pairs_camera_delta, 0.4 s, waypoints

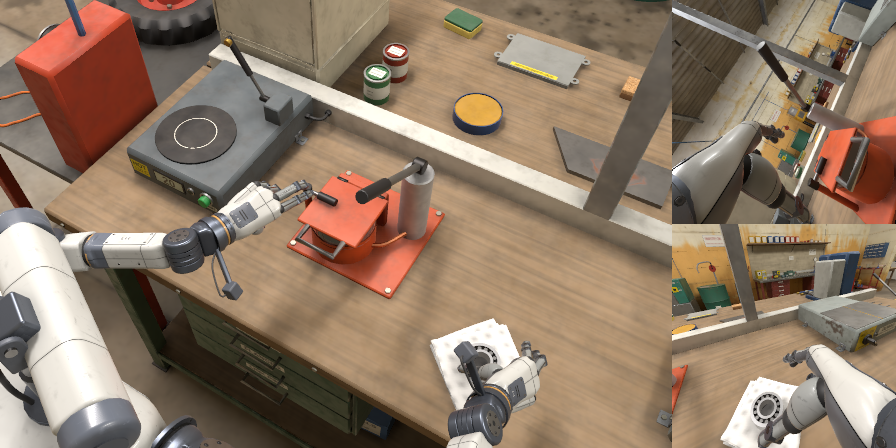R 276 233 1134, -9 -7 99, 96 -26 7, 96, tips 15 -13 123, 24 105 125, 6 106 126, -10 40 66, -22 39 60. L -100 -30 1243, 34 -15 93, -75 55 37, 96, tips 15 12 123, 24 -106 124, 6 -106 126, -10 -40 66, -21 -39 59. Camera 1188, -2 -60 -80

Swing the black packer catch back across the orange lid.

R: position x=+0 y=+0 z=+0 thumb thumb_x=+0 thumb_y=+0 thumb_z=+0 index index_x=+0 index_y=+1 index_z=+0 middle middle_x=+0 middle_y=+0 middle_z=+0 ring ring_x=+0 ring_y=+0 ring_z=+0 little little_x=+0 little_y=+0 little_z=+0 | L: position x=+0 y=-2 z=+0 thumb thumb_x=+0 thumb_y=+0 thumb_z=+0 index index_x=+0 index_y=+0 index_z=+0 middle middle_x=+0 middle_y=+0 middle_z=+0 ring ring_x=+0 ring_y=+0 ring_z=-1 little little_x=+1 little_y=+0 little_z=+0
